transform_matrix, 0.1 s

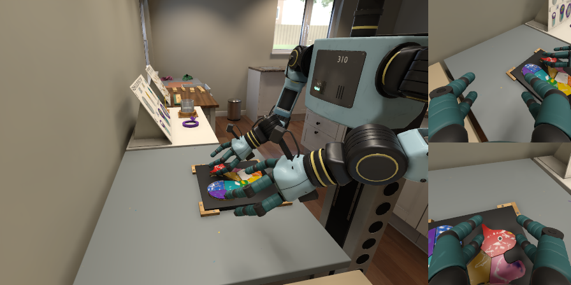R 447 -61 47, 77 -19 -61, -24 -97 0, 54, tips 19 -35 131, 19 35 131, -19 36 131, -19 -35 131. L 447 245 157, 63 -53 -57, -65 -76 0, 80, tips 19 48 131, 19 -48 131, -19 -48 131, -19 48 131. Base. Camera 579 593 422, -17 -90 -41, -98 18 1
right matrix: 0.594 -0.236 0.769 0.447 -0.143 -0.972 -0.189 -0.061 0.792 0.002 -0.611 0.047; gripper: 0.054; thumb: 0.019 -0.035 0.131; index: 0.019 0.035 0.131; middle: -0.019 0.036 0.131; ring: -0.019 -0.035 0.131
left matrix: 0.440 -0.645 0.625 0.447 -0.369 -0.764 -0.529 0.245 0.819 0.002 -0.574 0.157; gripper: 0.080; thumb: 0.019 0.048 0.131; index: 0.019 -0.048 0.131; middle: -0.019 -0.048 0.131; ring: -0.019 0.048 0.131
base: 0.000 0.000 0.000

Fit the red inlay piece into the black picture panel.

right matrix: 0.593 -0.237 0.769 0.448 -0.144 -0.972 -0.188 -0.061 0.792 0.001 -0.611 0.047; middle: -0.019 0.027 0.130; ring: -0.019 -0.026 0.130
left matrix: 0.439 -0.645 0.625 0.447 -0.370 -0.764 -0.528 0.245 0.819 0.001 -0.574 0.157
